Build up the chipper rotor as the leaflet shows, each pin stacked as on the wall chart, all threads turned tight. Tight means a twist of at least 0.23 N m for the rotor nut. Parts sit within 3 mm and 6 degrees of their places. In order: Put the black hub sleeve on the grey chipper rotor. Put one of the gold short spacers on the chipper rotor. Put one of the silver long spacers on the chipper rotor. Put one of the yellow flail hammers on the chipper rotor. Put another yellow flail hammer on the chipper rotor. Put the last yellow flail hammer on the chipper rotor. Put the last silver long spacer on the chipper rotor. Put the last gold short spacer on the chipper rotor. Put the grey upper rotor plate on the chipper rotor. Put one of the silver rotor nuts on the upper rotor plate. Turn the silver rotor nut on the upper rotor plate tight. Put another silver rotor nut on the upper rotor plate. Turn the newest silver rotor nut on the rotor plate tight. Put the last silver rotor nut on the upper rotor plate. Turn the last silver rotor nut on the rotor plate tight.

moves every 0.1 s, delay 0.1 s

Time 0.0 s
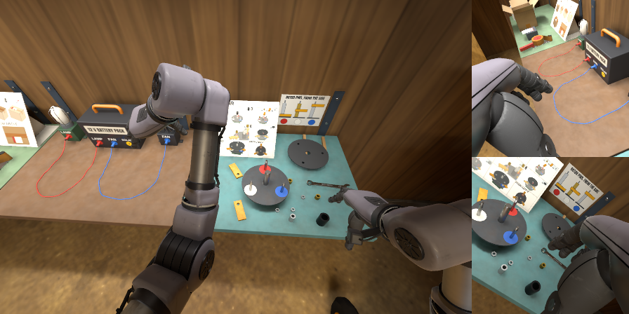C549 R569621303500600500506500600096t515488623i526605624m505606625r484606622l460602603e606632240 L454591352503593537600500493096t515512623i526395624m505394625r484394622l460398603e479607279 E504549

hold
L491501499502497500500
L476502498505493500500
L456502496509489500500
L440502492513484501500
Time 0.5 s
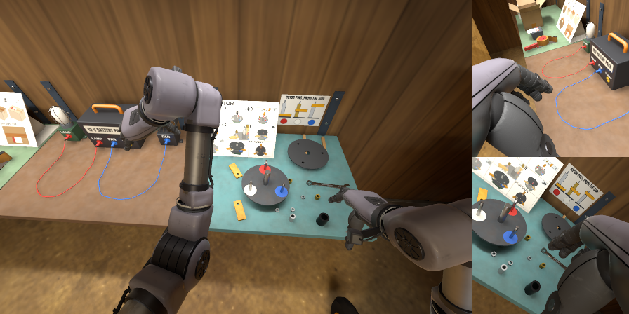C549 R569621303500600500506500600096t515488623i526605624m505606625r484606622l460602603e606632240 L444591351499590544600500502096t515512623i526395624m505394625r484394622l460398603e474611279 E504549

L430500485517481502500
L430497480518481504500
L432493475519482505500
L435488471520483507500
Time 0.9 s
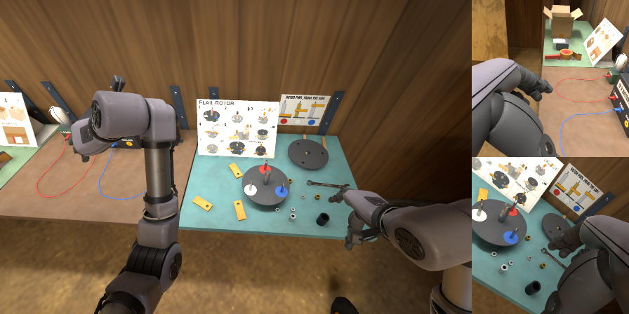C549 R569621303500600500506500600096t515488623i526605624m505606625r484606622l460602603e606632240 L413589344481575564596500529096t515512623i526395624m505394625r484394622l460398603e455622278 E504549

L446487472518486507500
L462488477513489506500
L478491485508493504500
L491496494504497502500
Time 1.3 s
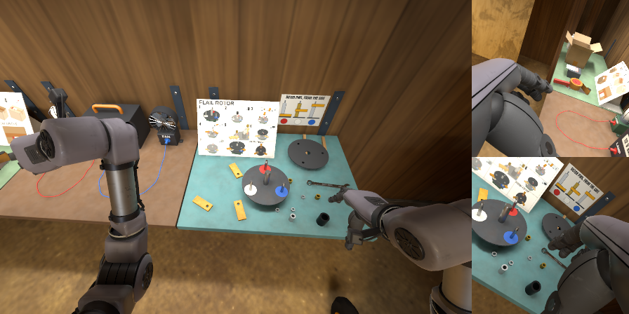C549 R569621303500600500506500600096t515488623i526605624m505606625r484606622l460602603e606632240 L395584334464558573590500544096t515512623i526395624m505394625r484394622l460398603e442628274 E504549

hold
hold
hold
hold
R498500500500500502500
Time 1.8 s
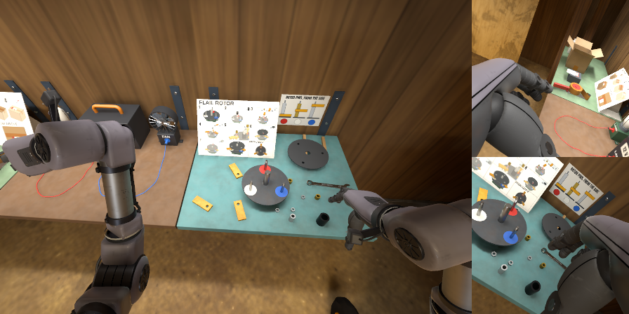C549 R569621303500600500506500600096t515488623i526605624m505606625r484606622l460602603e606632240 L395583334463557573589500545096t515512623i526395624m505394625r484394622l460398603e441628273 E504549

R494501500500499504500
R490502499500499507500
R486502499500499510500
R482502498500498513500
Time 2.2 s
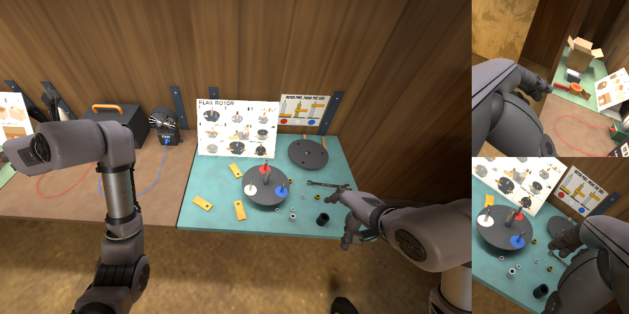C549 R565622303490600500505500600096t515488623i526605624m505606625r484606622l460602603e606633239 L395583334463557573589500545096t515512623i526395624m505394625r484394622l460398603e441628273 E504549

R479501497500498517500
R475499494499499520500
R472497492497499524500 L500500499
R470493491495500528500
